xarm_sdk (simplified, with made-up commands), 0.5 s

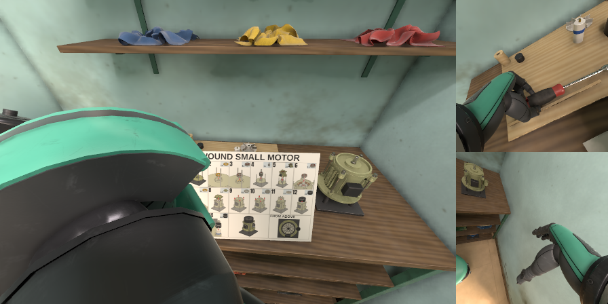R 259 -376 481, 0 0 -100, 99 14 0, 96, tips 15 -12 123, 21 106 124, 4 106 125, -13 107 122, -28 104 102. L 198 630 35, 17 -14 -98, -63 -78 0, 16, tips 15 -24 124, 16 -67 125, 6 -44 68, -10 -40 60, -21 -40 55. Base. Head 57 39. Camera 50 72 585, 42 65 -63, 84 -55 -1
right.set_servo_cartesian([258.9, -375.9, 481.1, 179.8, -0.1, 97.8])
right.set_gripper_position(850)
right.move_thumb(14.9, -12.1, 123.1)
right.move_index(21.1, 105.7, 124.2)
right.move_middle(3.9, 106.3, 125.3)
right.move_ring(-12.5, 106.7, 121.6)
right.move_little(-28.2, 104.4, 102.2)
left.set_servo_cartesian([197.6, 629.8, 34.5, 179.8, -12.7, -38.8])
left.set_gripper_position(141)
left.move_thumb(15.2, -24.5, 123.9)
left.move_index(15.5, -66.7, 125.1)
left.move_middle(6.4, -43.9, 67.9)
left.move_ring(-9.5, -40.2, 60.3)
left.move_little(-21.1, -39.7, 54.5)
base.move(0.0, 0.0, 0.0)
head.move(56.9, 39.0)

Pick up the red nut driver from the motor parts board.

right.set_servo_cartesian([259.1, -376.1, 481.0, 179.8, -0.1, 97.8])
left.set_servo_cartesian([201.5, 626.2, 65.9, 179.7, -10.7, -38.7])
left.set_gripper_position(16)
left.move_thumb(15.7, -32.0, 123.0)
left.move_index(16.0, -59.6, 123.4)
left.move_middle(6.5, -45.0, 63.6)
left.move_ring(-9.5, -40.7, 57.3)
left.move_little(-21.3, -41.1, 51.5)
head.move(56.8, 39.0)
